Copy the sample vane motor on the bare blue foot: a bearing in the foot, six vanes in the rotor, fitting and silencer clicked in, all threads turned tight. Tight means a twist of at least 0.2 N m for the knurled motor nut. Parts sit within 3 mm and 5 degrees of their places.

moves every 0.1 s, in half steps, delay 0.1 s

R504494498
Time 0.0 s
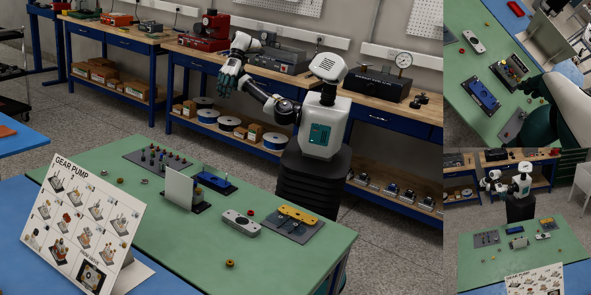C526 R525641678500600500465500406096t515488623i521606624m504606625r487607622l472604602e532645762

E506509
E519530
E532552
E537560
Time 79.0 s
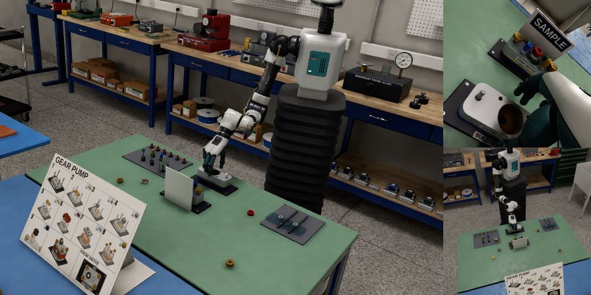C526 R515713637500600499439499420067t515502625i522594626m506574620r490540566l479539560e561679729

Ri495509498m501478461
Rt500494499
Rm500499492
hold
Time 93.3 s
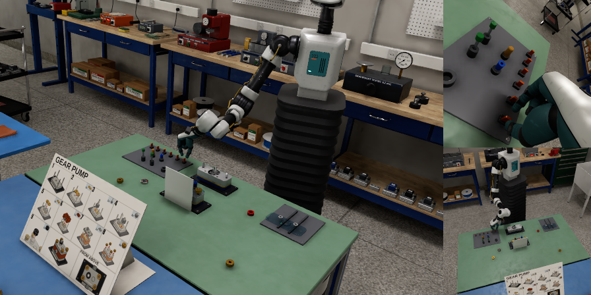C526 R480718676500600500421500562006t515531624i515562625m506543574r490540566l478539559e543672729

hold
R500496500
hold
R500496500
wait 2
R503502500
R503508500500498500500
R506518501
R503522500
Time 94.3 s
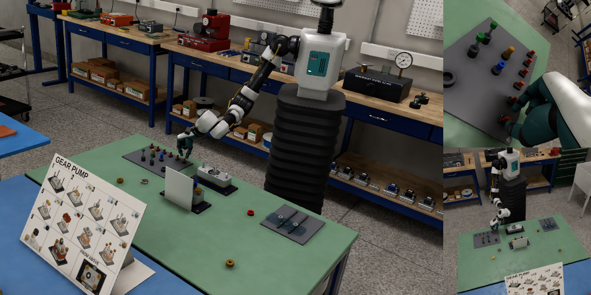C526 R480718676500600500421500561006t515531624i515562625m506543574r490540566l478539559e543672729

R503518500
R502508499
R503502500
hold
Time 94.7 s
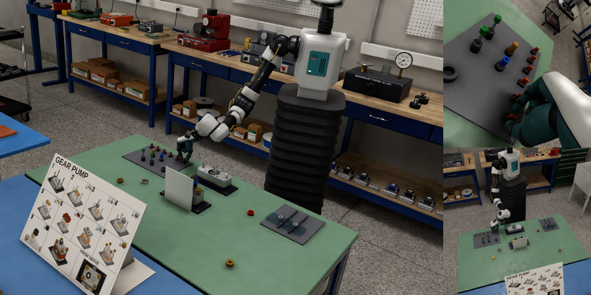C526 R480722676500600500421500561006t515531624i515562625m506543574r490540566l478539559e544673729

hold
hold
Rt500505500i501495500
hold
Ri501495500
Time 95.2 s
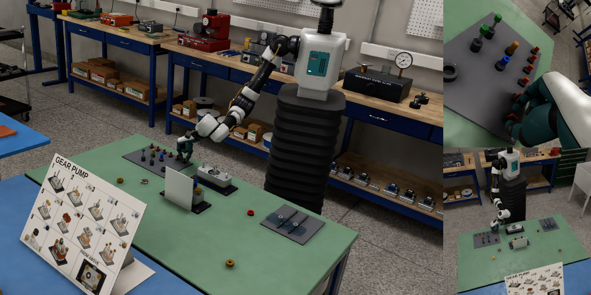C526 R480722676500600500421500561005t515532624i515561626m506543574r490540566l478539559e544673729

Rt499504500i500495500
Rt499504500i500495500
Ri501495500
R503494500t501500500i500497500
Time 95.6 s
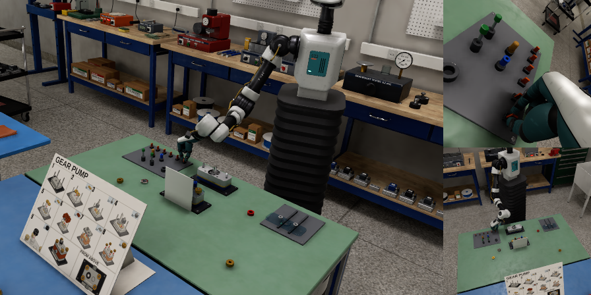C526 R480722676500600500421500561000t515538624i516555626m506543574r490540566l478539559e544673729

R503488500t501504498i501494497m500500499r500501499l501500499
R503480500t501509497i501491496m500500497r500500497l501500497
R502474499
R502474499t501511497i501495498m500500497r500500497
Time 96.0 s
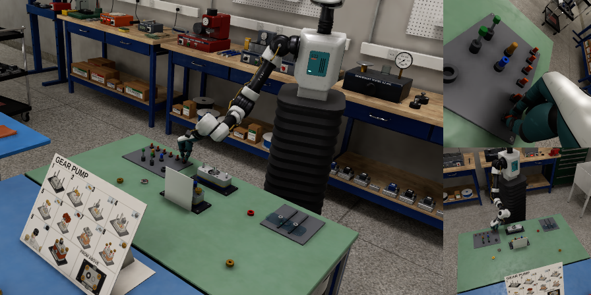C526 R480721676500600500421500561000t515537624i517551625m506543573r490540565l479539558e544673729

R502482499t501510497m500500497r500500497l501501498
Rm500500497r500500497l501501498
hold
R501496502i500497498m500500497r500500497l500500498
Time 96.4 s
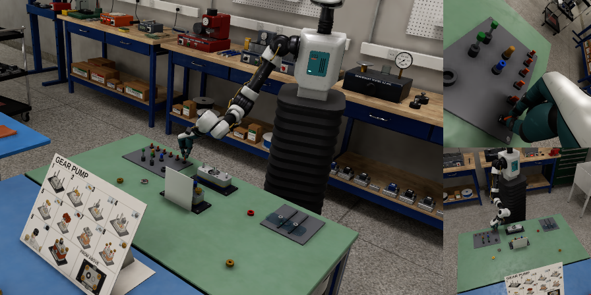C526 R480718676500600500421500561000t515536625i517550625m506543569r490540561l479540555e543672729

hold
R506484495500496500500i501497498m500500497r500501497l500500498
R518466484500492500500
R535450466498486501500t502510497i501497498m500500497l500501498
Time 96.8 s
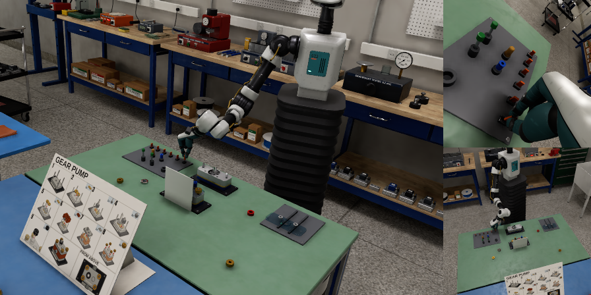C526 R480717676500600500420500560000t515536625i517550625m506543566r491540558l479540553e543672730

R555444447497480500500
R573448428498476497500i500497498m500501498r499501499
R587458413498472497500
R593470408499472498500
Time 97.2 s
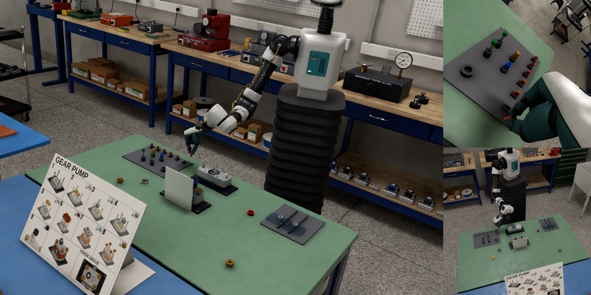C526 R489708667501600499414502550000t515536625i517550625m506544563r490541557l479541551e548674725

R592484409499472498500m500501500r500502499l500501500
R582494419499476498500
R567504433498480497500
R553512450498484497500
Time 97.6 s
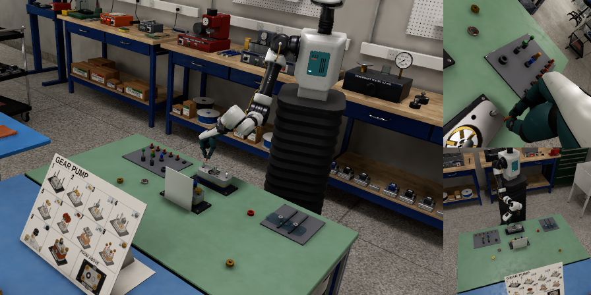C526 R506704649503600498406503534000t515536625i517550625m506545563r490543556l478542551e563675712

R536520465497488500500
R523520480498492501500
R511510492
R506502498499498498500
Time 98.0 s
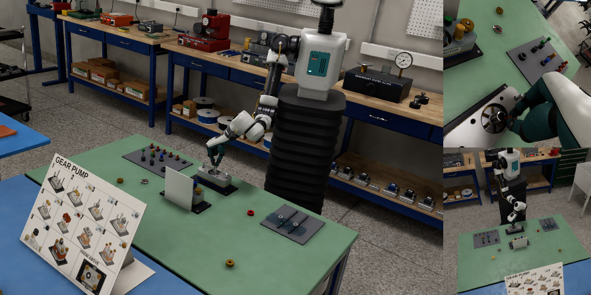C526 R514708641503600498403504526000t515536625i517550625m506545563r490543556l478542551e570675708

hold
hold
hold
R503498500500496500500
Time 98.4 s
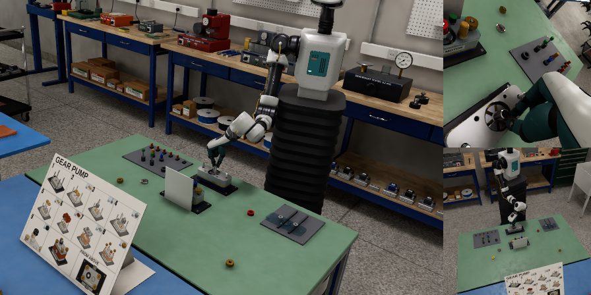C526 R514709641504600497403505525000t515536625i517550625m506545563r490543556l478542551e571675708

R502500499502492499500
R502504499502492499500
R500506500
R503508500
